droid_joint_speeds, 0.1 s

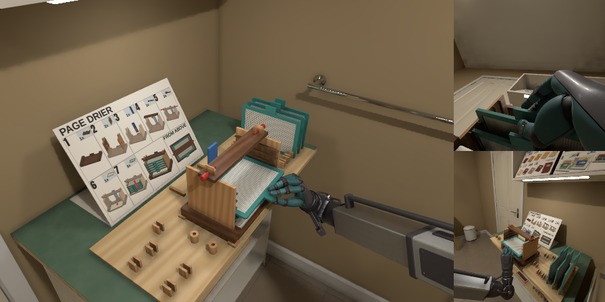R joints 26 61 228 -51 107 56, 690 -94 94, 56 83 9, -16 0 99, 14, tips 14 34 122, 22 63 122, 5 62 123, -8 29 66, -17 31 58. Torso joints 661. Base. Camera 351 481 695, 54 -61 -57, -74 -67 2

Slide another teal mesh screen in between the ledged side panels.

[0.07, -0.05, -0.059, -0.03, 0.08, 0.00, 0.83, 0.000, 0.000, 0.000, 0.000, 0.000, 0.000, 0.011, 0.011, 0.003, 0.000, 0.000, 0.000, -0.006, 0.004, 0.015, 0.000, 0.000, 0.000, 0.00]
